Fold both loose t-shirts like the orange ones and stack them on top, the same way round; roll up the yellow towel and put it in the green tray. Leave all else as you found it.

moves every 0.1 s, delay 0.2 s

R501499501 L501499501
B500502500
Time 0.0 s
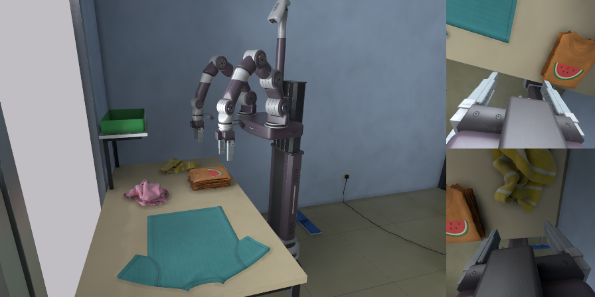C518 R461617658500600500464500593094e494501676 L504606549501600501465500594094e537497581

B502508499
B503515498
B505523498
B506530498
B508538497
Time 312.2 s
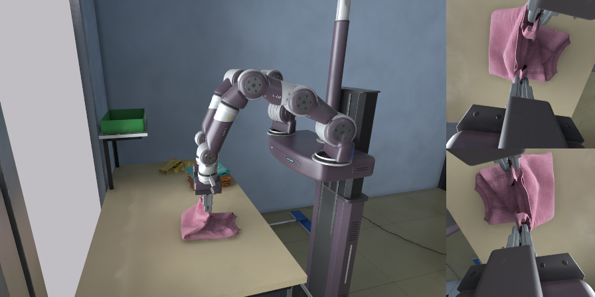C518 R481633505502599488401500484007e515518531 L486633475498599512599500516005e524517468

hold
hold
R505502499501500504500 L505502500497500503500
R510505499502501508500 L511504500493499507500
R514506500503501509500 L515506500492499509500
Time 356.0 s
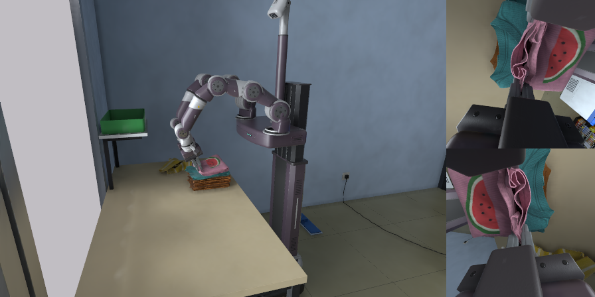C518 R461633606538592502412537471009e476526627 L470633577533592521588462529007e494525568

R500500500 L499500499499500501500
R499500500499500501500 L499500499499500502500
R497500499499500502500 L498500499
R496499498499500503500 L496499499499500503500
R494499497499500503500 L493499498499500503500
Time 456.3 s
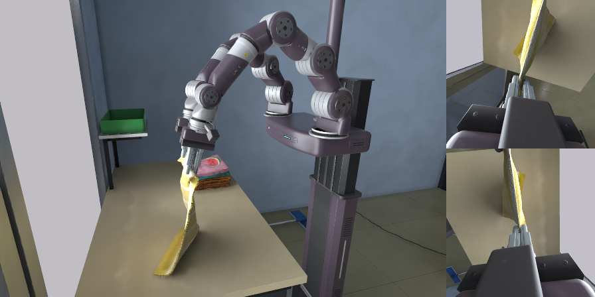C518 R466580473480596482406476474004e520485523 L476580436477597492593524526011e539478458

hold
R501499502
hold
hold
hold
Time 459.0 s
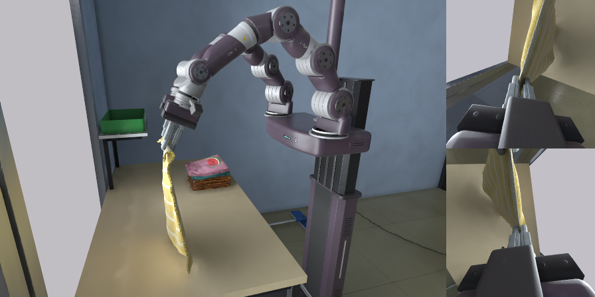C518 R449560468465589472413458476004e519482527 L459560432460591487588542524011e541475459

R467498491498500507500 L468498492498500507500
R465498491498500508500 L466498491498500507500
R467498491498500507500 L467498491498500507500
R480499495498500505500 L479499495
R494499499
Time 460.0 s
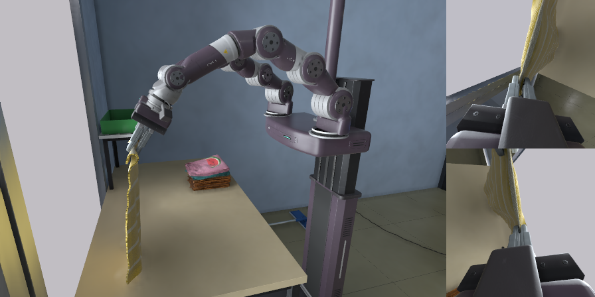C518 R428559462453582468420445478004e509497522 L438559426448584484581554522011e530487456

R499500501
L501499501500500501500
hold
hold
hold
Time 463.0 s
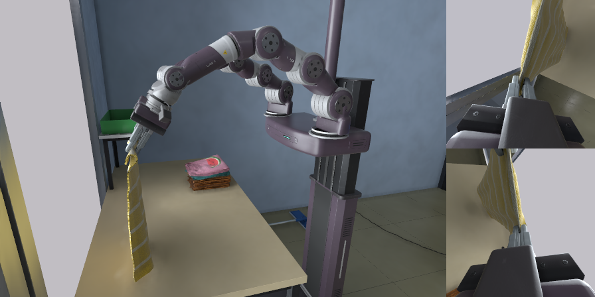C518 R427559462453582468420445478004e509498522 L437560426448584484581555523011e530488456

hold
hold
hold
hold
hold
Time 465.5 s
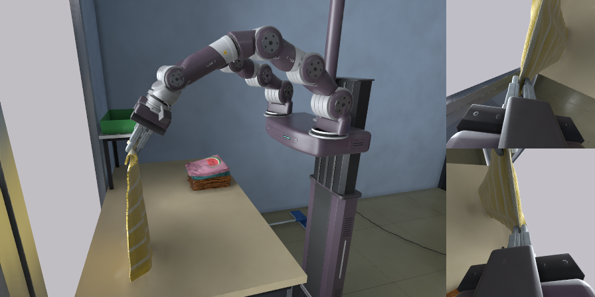C518 R427559462453582468420445478004e509498522 L437560426448584484581555523011e530488456

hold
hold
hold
R511504505500500499500 L512504504500500499500
R522510508501500498500 L522509507500500497500
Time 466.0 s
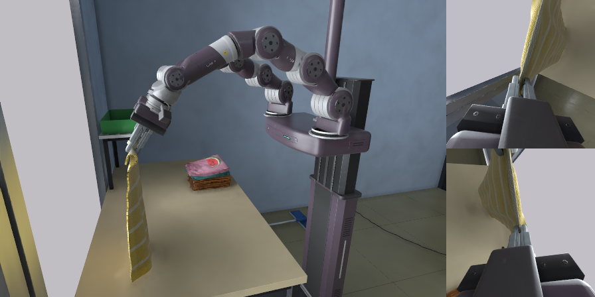C518 R427559462453582468420445478004e509498522 L437560426448584484581555523011e530488456

R528512509501500497500 L527512509501500497500
R528514509501500496500 L527514510501500496500
R527519509501500495500 L526518509501500495500
R526523509501500494500 L526522508502500494500
R525526509502500494500 L526526508502500494500
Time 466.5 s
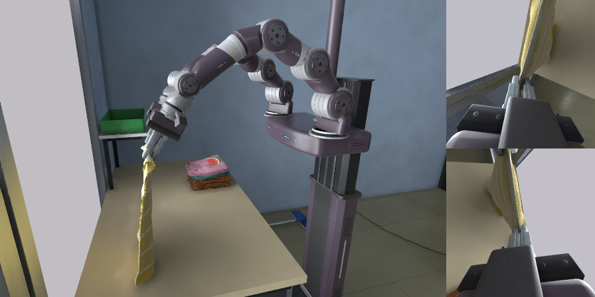C518 R440567466457585469416450477004e514490524 L450567429453587485584550523011e534482457

R526529509503500494500 L526529509502500494500
R528531509503500493500 L528531509502500493500
R528531509503500492500 L528532509502500492500
R528532509504500492500 L528532509502500492500
R527532509504501493500 L527531509502500492500
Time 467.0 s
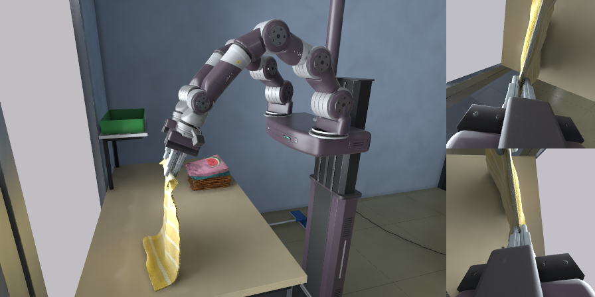C518 R453582469467590473412460476004e516490523 L463582433463592488589539525011e535483457

R527531509505501493500 L527531508503500492500
R528530509505501493500 L527531508503500492500
R528531509506501492500 L528531509503500492500
R528531510506501492500 L528530509503500492500
R527530510506501492500 L528531509503500491500
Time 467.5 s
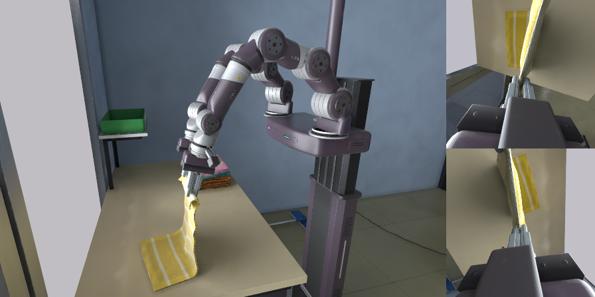C518 R467599473479596481407474474004e516495519 L477600437477597492593524526011e532489456

R527531509507500492500 L528531509503500491500
R527531509508500492500 L528530509503500491500
R527529509508501492500 L527529509503500491500
R527528509508501492500 L526529509503500491500
R526528509508500492500 L526528509503500491500
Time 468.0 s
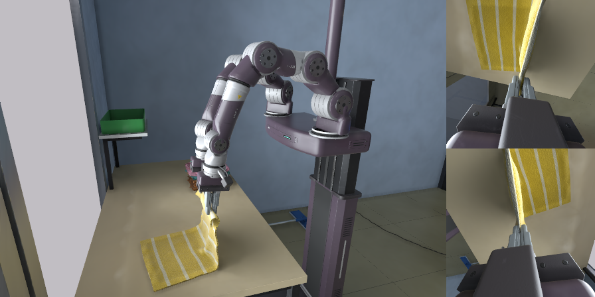C518 R481617477494600494404492473004e516505513 L492617441493600498596507527011e528497454

R526529509509499492500 L527528508503500491500
R525528508510499492500 L526528508503500490500
R525528508510499492500 L526528509504500490500
R525527509510499492500 L525527509504500490500
R525527509508499491500 L525526508503500490500
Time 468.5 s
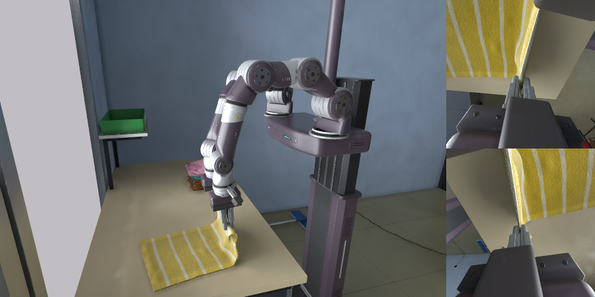C518 R495633481509599512404512473004e517519507 L506633445512599504596488527011e524510452

R524525508504500490500 L524525508503500490500
R523522508500501490500 L523522508502500491500
R521519508498502490500 L521519507502500491500
R519517507498502491500 L519516506502500492500
R517514506498501492500 L518514506501500493500
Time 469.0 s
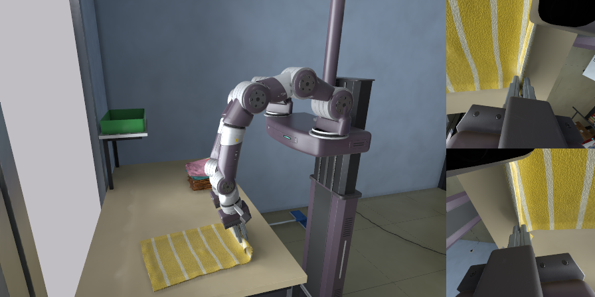C518 R508647485526594521408531475004e518535504 L518647448530595510591468525011e521525450

R516512506498501492500 L517512506501500494500
R515511506498502492500 L516511506501500494500
R514509505498502493500 L515508505501500495500
R512506505498502495500 L512506504501500496497
R508503503499501497500 L508503503500500497500
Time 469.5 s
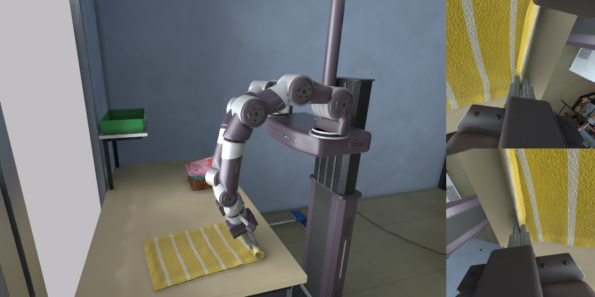C518 R517654487540590517413543476004e517543506 L527654451542590513586456524009e520535450

hold
hold
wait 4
R501499502
R502499503 L502499501
hold
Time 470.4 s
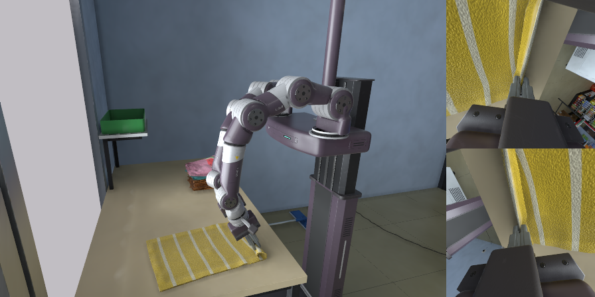C518 R520656488544589515414546476004e517545507 L530656452545588513585453524007e520538451

R501500502
hold
hold
R494498500500500501500 L500498500500500500504
R489498498500499503500 L499497500500500500515
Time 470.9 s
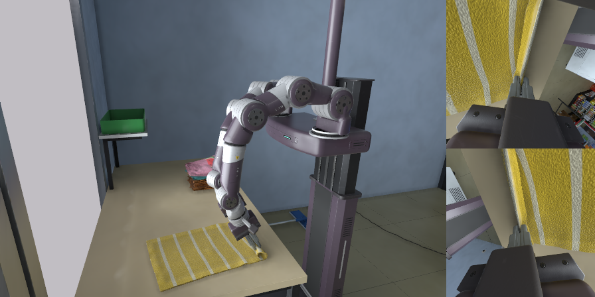C518 R520656488544589515414546476004e517545507 L530656452545588513585453524007e520538450

R489498498
R491497498501500502518 L500498501
R494497499
R496497500500500501511 L500497501
R495491500500499501500 L496491500500500501500
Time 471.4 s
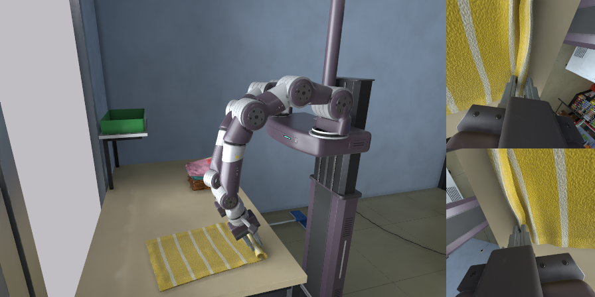C518 R515655487541590516413544476012e517546507 L530655451545588513585453524022e520537450

R491484499500499503500 L492484498499500503503
R489479499501499505500 L489478496499500504500
R488476500501499506500 L488475495499500505500
R489477500501499507500 L489477495499500506500
R491481502502498508503 L491481496498500507500
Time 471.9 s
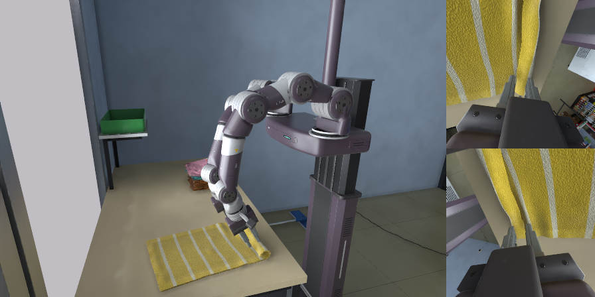C518 R511649486536591517412540475023e516540507 L526649450542590512587457525025e520531450

R491483503502498508500 L492483495498500507500
R491483505501499509500 L492483494498500508500
R491483507499500509500 L493483494499500509500
R491484508497500509500 L494483493499500509503
R491485509493500509500 L494484492497499510500
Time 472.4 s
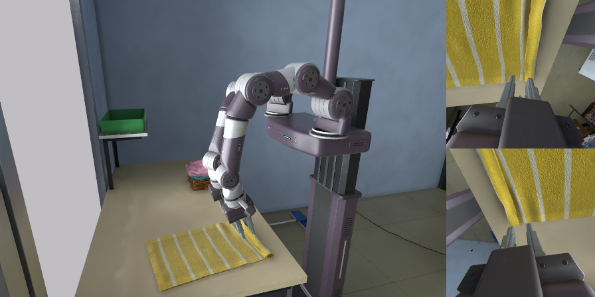C518 R505639487522595520407527474026e517527506 L521639447529595510592470526025e523518449

R491485510490501509500 L495485492496500510500
R491485512489501510500 L495485492495500511500
R491486513488500510503 L496486491495500512500
R492487514488500511500 L497487491494500512500
R492488515488500511500 L498488490493500512500
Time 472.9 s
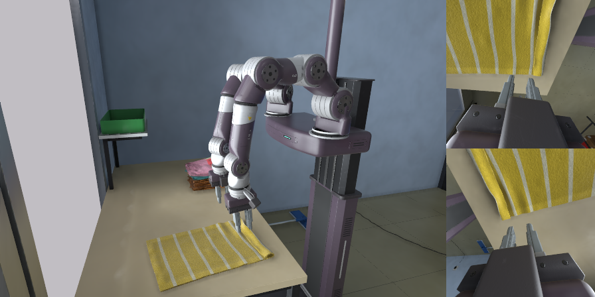C518 R500631492505600506404506473026e517511511 L517631442510599505596489527028e528507448

R493489516488499512500 L499489489493500513500
R492490518488499513500 L499490489492500514503
R492491520489498515500 L500491488491499515500
R493493519490498514500 L501492488491499514500
R496496512494499509500 L501495493494499509500
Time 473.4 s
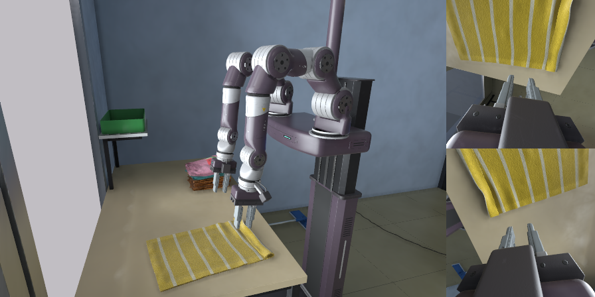C518 R495625500483597484406479474029e517502520 L516625436485599493595516527031e535500446

R499498505
hold
hold
hold
hold
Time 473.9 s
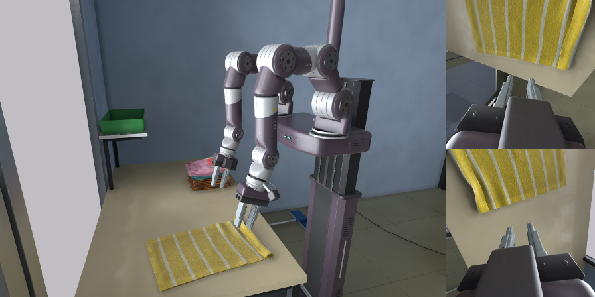C518 R493623505470592475410464475029e516501524 L516623433472595484591531526031e537500445

hold
R502499500
L501499501
hold
hold
R502499501499494503503 L502498501498507503500
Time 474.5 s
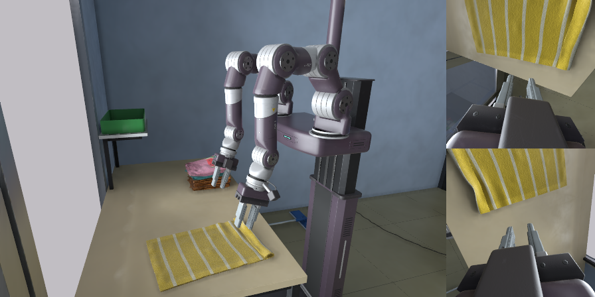C518 R494623504470592475410464475029e517501524 L516623433472595484591531526031e537500445

R503499501499487506504 L504498502496513505503
R504498501499484507500 L505498502495515506500
R504498500499483507500 L505498502494515507500
R504498500499484506500 L505498502494515507500
R503498501499484506504 L505498502494515506504
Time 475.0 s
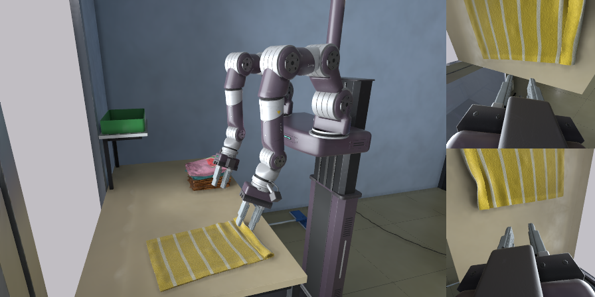C518 R495623504468589468420457459033e516502525 L517623433463592485592539507034e539501443

R503498501499484507500 L505498503494515506500
R504499500498484507500 L505498503495514507500
R504498500498485508500 L505498502495514507500
R504498501499485508504 L505498502494515507503
R504498500499485507500 L505498501494515507500
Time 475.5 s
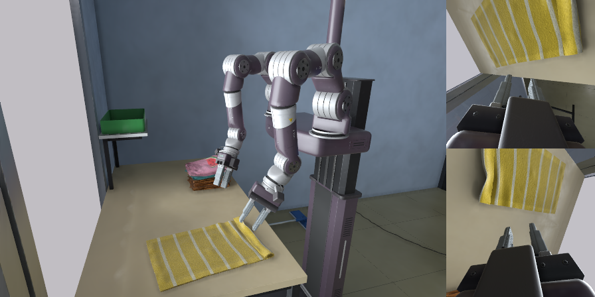C518 R496623504468585457442447438037e514504528 L519622434448585488585549478038e544504437

R504499500498484507500 L504498501494514507500
R504498501498484508500 L504498502494514506500
R503498501498485508503 L505498502494515506504
R504498501498485508500 L505498502494515507500e515510482
R504498500498485508500 L505498502494514507500
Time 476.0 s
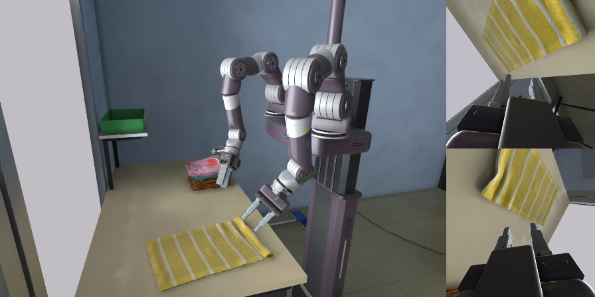C518 R498622504471579446473439426044e511507533 L522622434435576496566554448045e554510428

R504499500498485508500 L505499502494514507500
R504499501498485509504 L505498502494514507503
R504498501498485509500 L505498502494515507500
R503498500497485508500 L505498502494515507500
R503498501497485508500 L505498502494514507500
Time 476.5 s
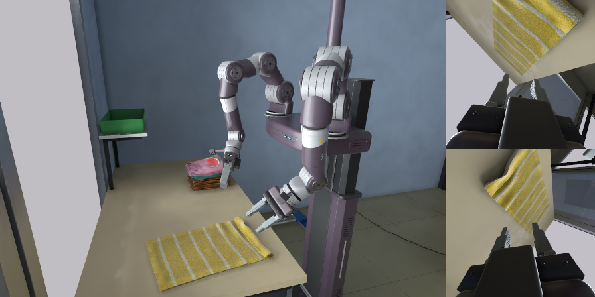C518 R500621504475573437502435424048e509510537 L524621435427568506544554429048e560514422

R504498501497485509504 L504498502494514507504
R504498501497485509500 L504498502495514506500
R504499501497486509500 L505498502495514506500
R504499501497486509500 L505498502494515507500
R503498500497486509503 L505498502494515507504
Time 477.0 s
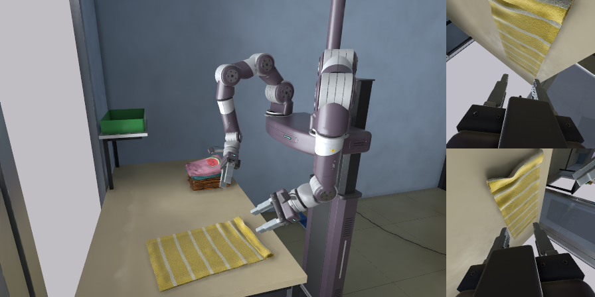C518 R501621503483566427537435433052e505514543 L526621435422559521513549414052e570518415

R504498500497485509500 L505498503495515507500
R504498501496485509500 L504498502495514507500
R504498501496486509500 L504498502495514506500
R503498501496486509504 L504498503495515506503
R504498501496486509500 L505498502495515507500
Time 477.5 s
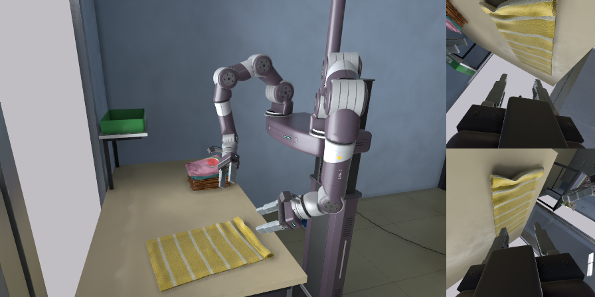C518 R503620503492560421561440448055e503516547 L528620435422552536486541410056e573521412

R504498501496486509500 L505498502495515507500
R504498500495486509500 L505498502495515506500
R503498501495486509503 L504498502496515506504
R503499501495486509500 L504498502496515506500
R504499501495486509500 L505498503496516506500
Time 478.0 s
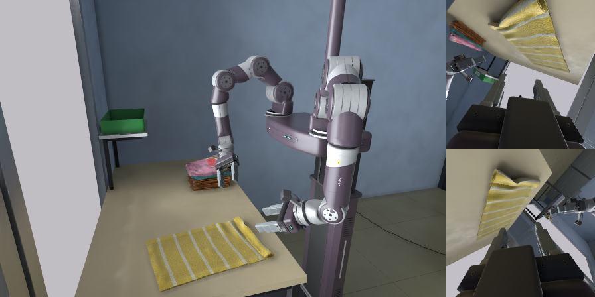C518 R505620503505553416583451474062e501520552 L530619436430546554454528416063e573524410

R504498501495486509500 L505498503497516506500
R503498501494486509504 L504498502497516506504
R503498500494487508500 L504498502497516506500
R504498501494487508500 L504498502497516506500
R504498501493486509500 L505498502498516505500
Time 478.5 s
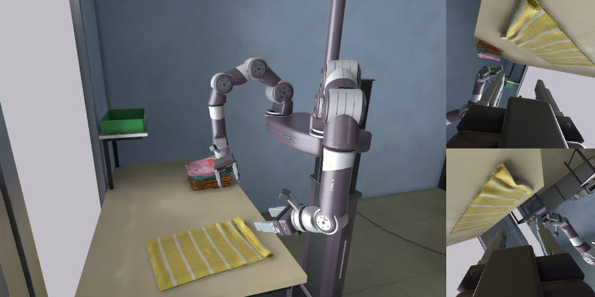C518 R506619502517548414593464499066e499522553 L532619436442543569430518431067e571526409

R504498501493486509504 L505498503498516505503
R503498501493487508500 L505498503499516505500
R503498501494488508500 L504498502499515504500
R503499501496492505500 L503499501499509503500
L501499502500503501500
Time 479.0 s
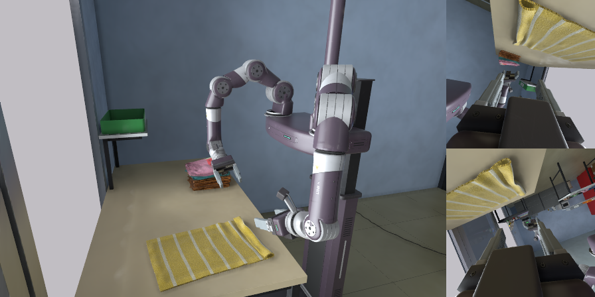C518 R508619502532542415595481526070e498526554 L535618437461541582411508454070e566529409

hold
hold
R500500501 L501500501
R500504501e497505499 L501504501e500505499
R501511501e497511499 L500510501e499511498
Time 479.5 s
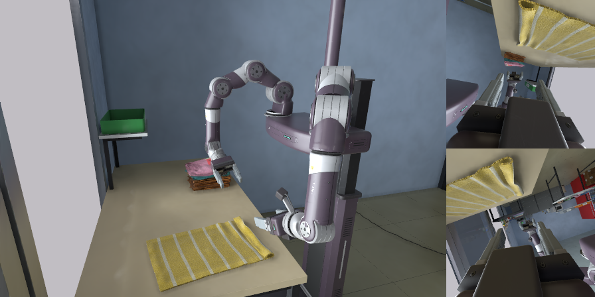C518 R508619502535541415594485531070e498527554 L535618437465541584409507459070e564530409

R501518501e499519500 L500518501e499518499
R500523501e500524500 L500522501e500523500
R500523501e500524500 L501523501e500524500
R501522501e500523500 L501522501e500523500
R501521501e500522500 L501521501e500522500
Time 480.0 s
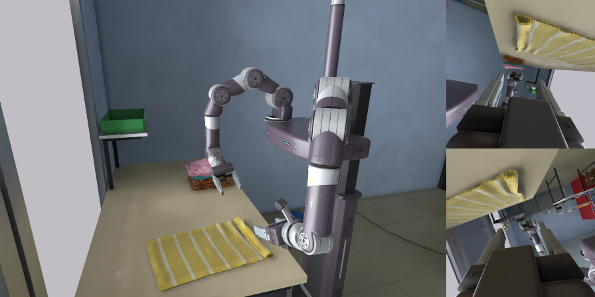C518 R508628502535541416594484531070e497534553 L535627437465541584409507459070e564538408

R501521501e500522500 L501520501e499521500
R500520501e500521500 L500520501e499521500
R500519501e500520500 L500519501e499521500
R501517502e500518500 L501517501e500518501
R501511502e500513501 L501511501e501513501
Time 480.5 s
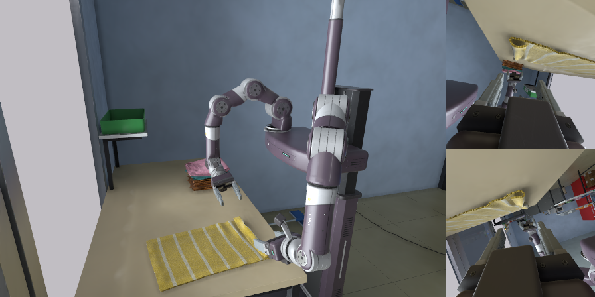C518 R508640502535541415594484531070e497547553 L535639437465541584409507459070e564550408

R501504501e501506500 Le500505501
Re500501499
Re500501500 Le500501500
hold
hold
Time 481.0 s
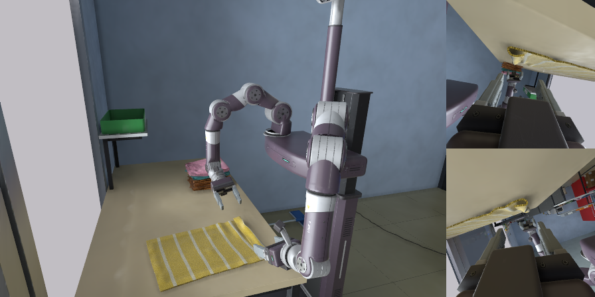C518 R508643502535541415594484531070e497552553 L535643437465541584409507459070e564555409

R507504493500498503494 L500504512498501501494
R513509485500497505490e509507484 L500510521497502502490
R514511483499497506500 L500512522497501502500
R512511485499498506500 L500511519497501501488
R511510489499498505500 L500510515498501501500
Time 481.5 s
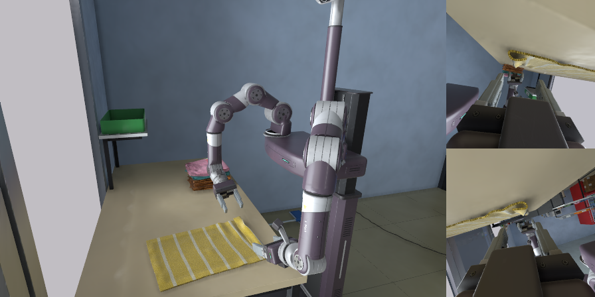C518 R511646497535542416593489534060e499553550 L535646442465542584408504460070e563556410

R509510492499499504500 L501509512499501501500
R506509495499499503500 L501509509499500501500
R504509498499499503497 L501509506499500501500
R503509499499499503500 L501508504499501501500
R502508499499499502500 L501508504
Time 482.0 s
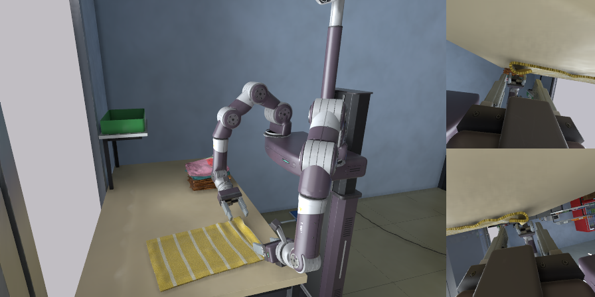C518 R516652492535543417593497537060e507559545 L535652449465543583408501461058e562560415

R502508500 L501508503
R502507501500500501500 L500507502
R501504501e503502501 L500504501e505507510
R501501501500500501500
hold
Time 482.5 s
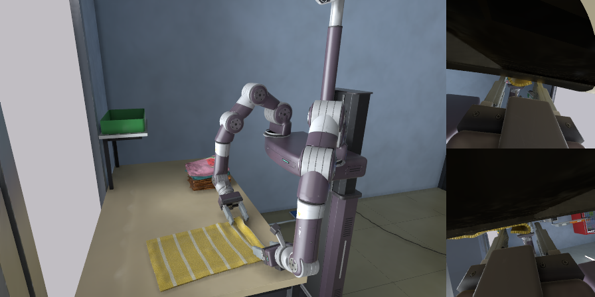C518 R517656491535544417592500538057e510564545 L535656450466543583407500462058e563565417

hold
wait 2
R500500501
R499500501
hold
hold
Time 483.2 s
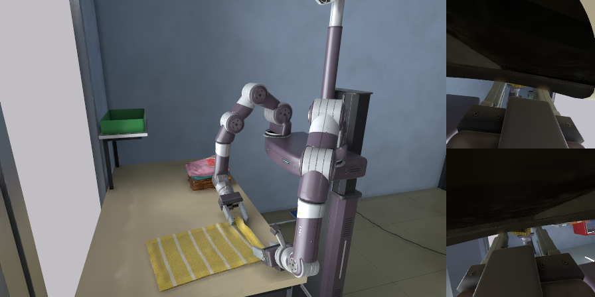C518 R517657491534544417592500538057e511564545 L535657450466544583407500462058e564566420

hold
R501501501 L501502501
R501501501500500499500 L501504501
hold
L500503501499500500500
hold
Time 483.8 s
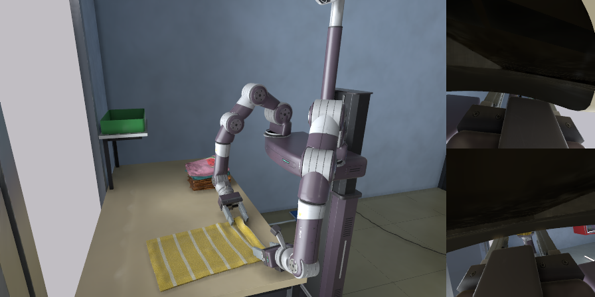C518 R516657491535543417592500538057e510565546 L535657450466543583407500462058e564567419

hold
R500501500501500500494 L501502501499500498494
L501501501
R501501501501500499494 L500500501500500498494
hold
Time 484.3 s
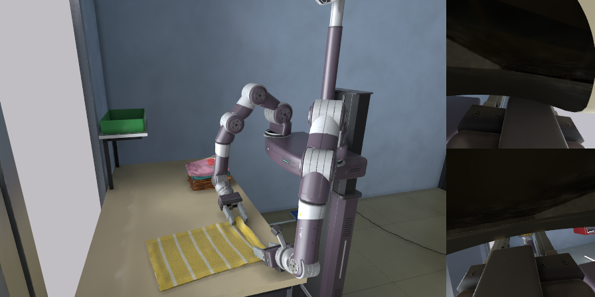C518 R516657491535543417592500538051e510565545 L535657450465543583407498462052e564567419

R501501501501500500496e507503502 L500501501499500499495e499499500
hold
R502501501500500500497
L501501501500500499500
R501501501
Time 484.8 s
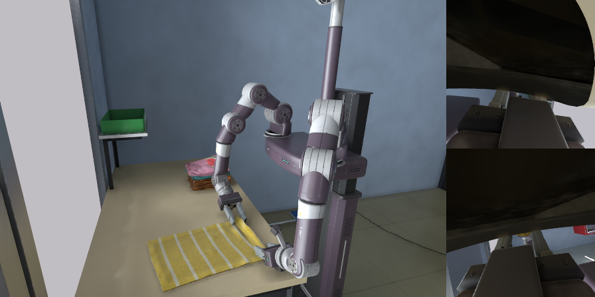C518 R516657491535544417592500538038e512565546 L535657450465544583408499462041e564566419

hold
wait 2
R501501501501500500503
hold
R501501501501500500497
hold
